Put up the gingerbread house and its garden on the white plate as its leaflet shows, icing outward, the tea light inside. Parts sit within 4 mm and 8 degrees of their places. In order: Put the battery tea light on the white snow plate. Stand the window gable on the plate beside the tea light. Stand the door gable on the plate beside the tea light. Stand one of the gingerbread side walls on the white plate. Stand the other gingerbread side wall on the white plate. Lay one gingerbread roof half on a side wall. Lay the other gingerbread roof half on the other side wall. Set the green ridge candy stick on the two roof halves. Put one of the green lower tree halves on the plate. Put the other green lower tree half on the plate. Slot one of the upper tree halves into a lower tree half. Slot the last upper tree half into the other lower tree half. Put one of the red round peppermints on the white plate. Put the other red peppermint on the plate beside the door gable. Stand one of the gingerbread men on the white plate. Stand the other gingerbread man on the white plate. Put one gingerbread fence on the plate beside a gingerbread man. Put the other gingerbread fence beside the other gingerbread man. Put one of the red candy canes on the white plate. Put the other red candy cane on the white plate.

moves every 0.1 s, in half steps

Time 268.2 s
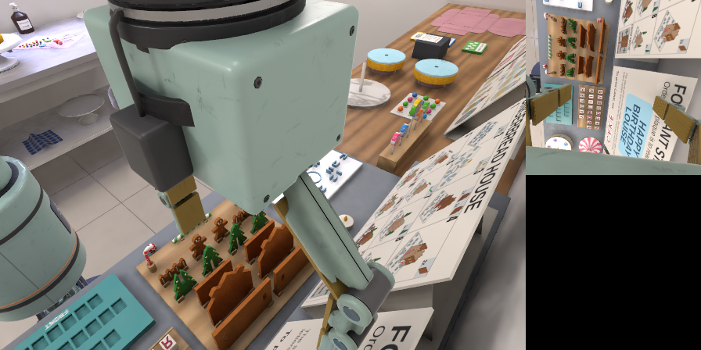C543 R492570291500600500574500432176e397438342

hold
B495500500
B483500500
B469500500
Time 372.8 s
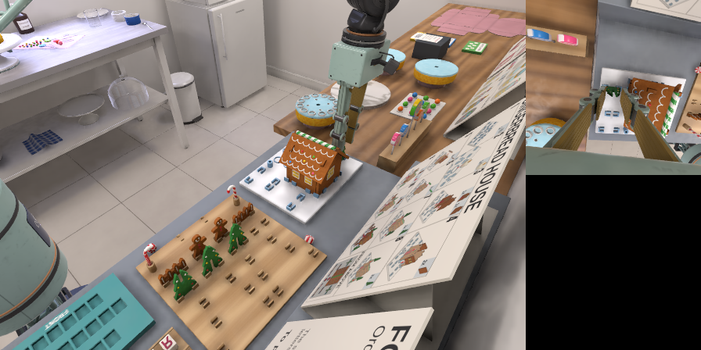C543 R545624420493599493434490426036e446491402

R504434503
R498432496
R487440487500500500508
R461452463
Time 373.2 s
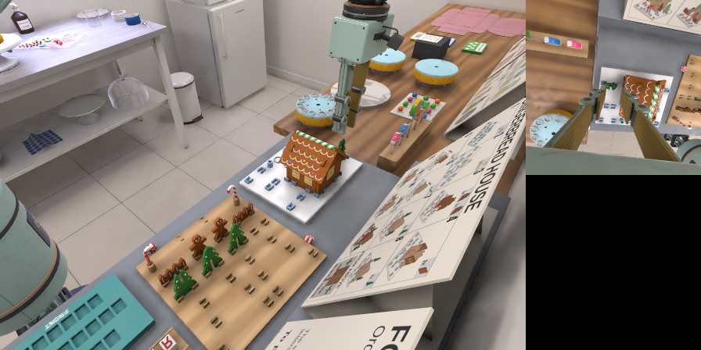C543 R543610419494600493434490426036e442484401

R437458438502502499500
R421468419504502498500
R416476413
R411482413503500501500
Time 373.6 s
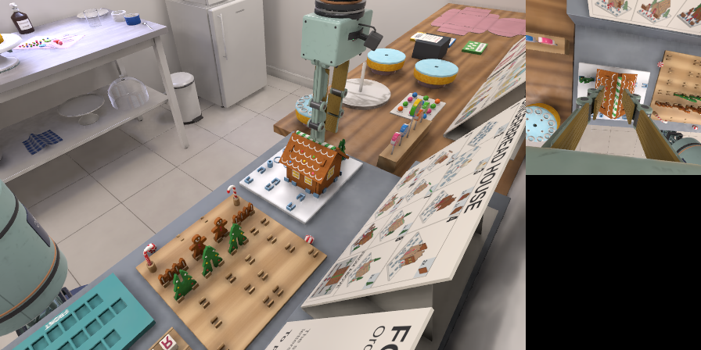C543 R526604402496600495433494426044e429465391

R410486411502500499500
R409490409502500499500
R412494410504502500500
R412498410504502500500
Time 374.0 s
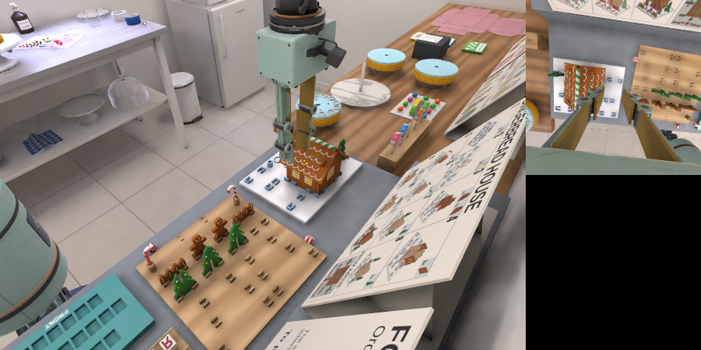C543 R510603385499600498433498426044e414450379

R412500410504502500500
R411502413504502498500
R412504410504502498500
R410506411502500499500
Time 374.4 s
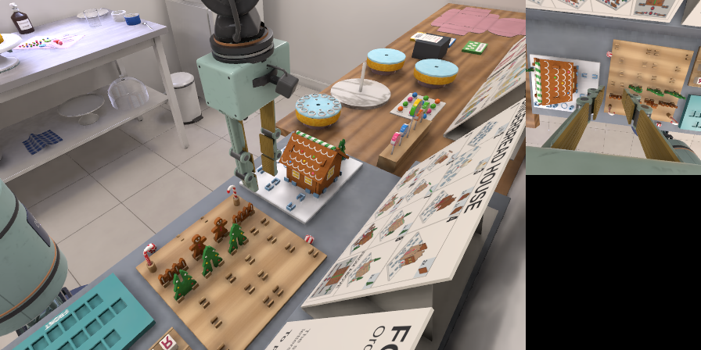C543 R489603364504600503432505427044e400440367

R413508412502500499500
R413512412503500501500
R413514412503502501500
R413518412501502502500
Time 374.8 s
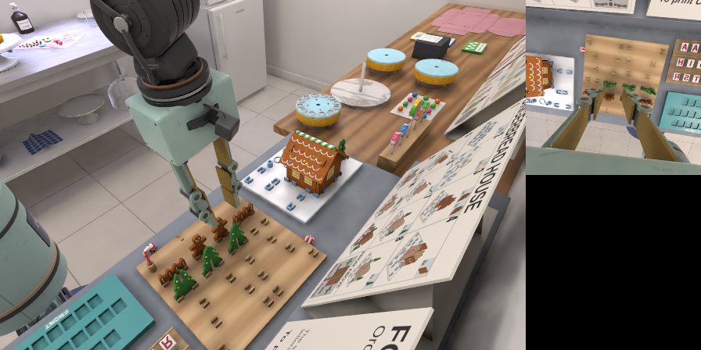C543 R470606345507600506432509427044e389434357

R412522415500500500500
R418532418
R426540425499500503500
R448542446
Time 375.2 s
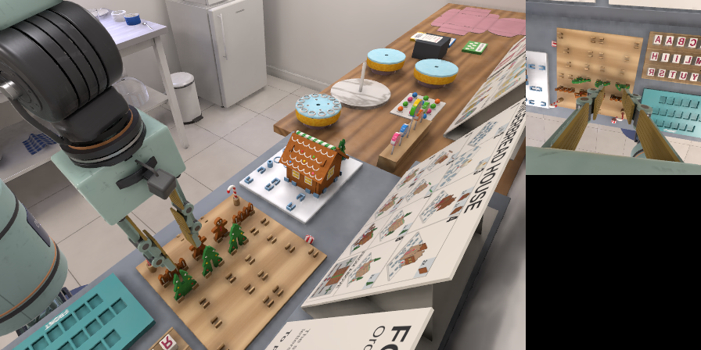C543 R454613328508599508432512427044e383432346

R469538469497502504500
R487530488
R499520498496500502500
R503510501
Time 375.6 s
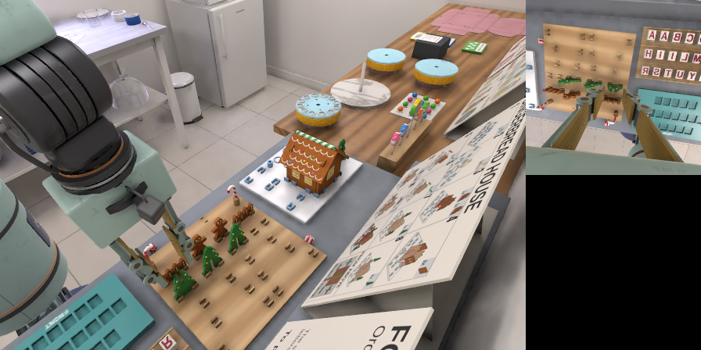C543 R451618326508599508432511428044e386434342

hold
hold
hold
R502508499
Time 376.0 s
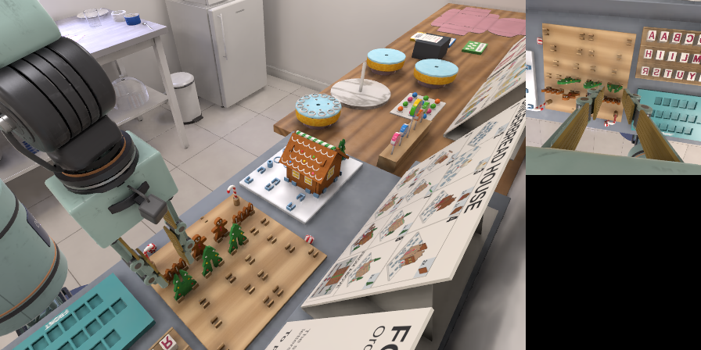C543 R451619326507600507432510428044e387435342

R502520499
R503536501
R504544503
R504538503
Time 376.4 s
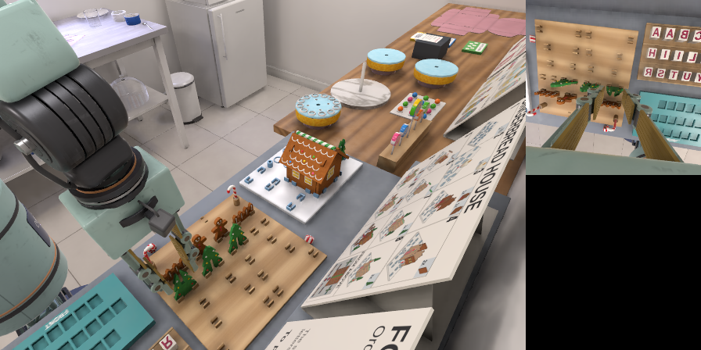C543 R452625326507600507432510428044e392438341

R501526502500500500500
hold
R500502500
R500500500
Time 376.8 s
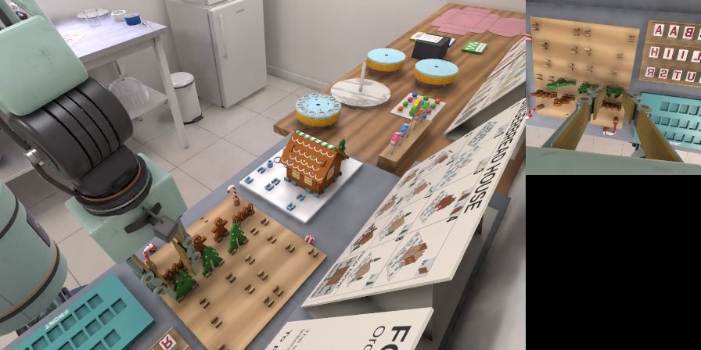C543 R452629326507600507432510428044e395440340

R500502500500500500485
hold
hold
hold
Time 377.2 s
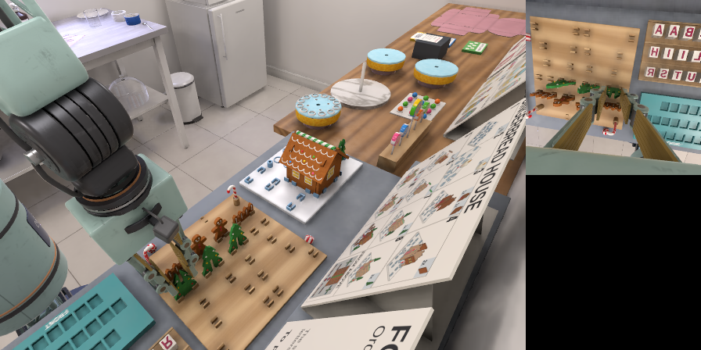C543 R452629326507600507432510428031e395440340

hold
hold
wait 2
R500488500
R500472500
